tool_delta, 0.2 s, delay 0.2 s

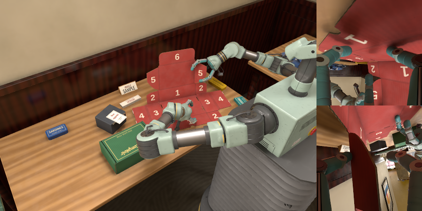R 220 852 1206, -81 50 -31, -9 -62 -78, 73, tips 0 -44 146, 39 23 146, -39 23 146. L 168 979 1025, 40 66 63, -89 43 12, 74, tips 0 45 146, 39 -23 147, -39 -23 147. Base. Camera 1796, 0 67 74, 100 0 0

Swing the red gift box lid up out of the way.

R562547510503504448497t500505500i500500500m500500500 L509502507502502496509t500514501i500500500m500500500 B500500500
